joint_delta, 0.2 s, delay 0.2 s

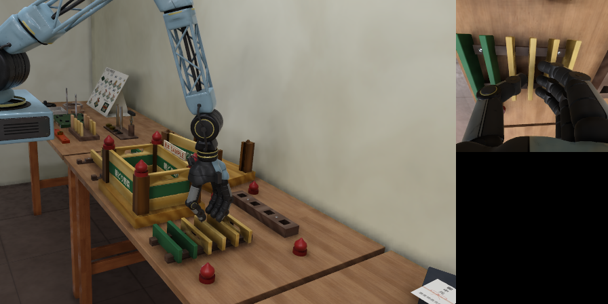R joints 35 47 1 116 9 13 -42, 556 -324 90, 8 0 -100, 100 -2 8, 17, tips 0 -22 176, 30 19 178, 0 19 179, -30 19 178. Torso joints 666. Base. Camera -96 -1284 648, 57 77 -30, 82 -57 7

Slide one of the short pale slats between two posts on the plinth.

R500504501500500493500501t500500500i500500500m500500500r500500500 B500500500
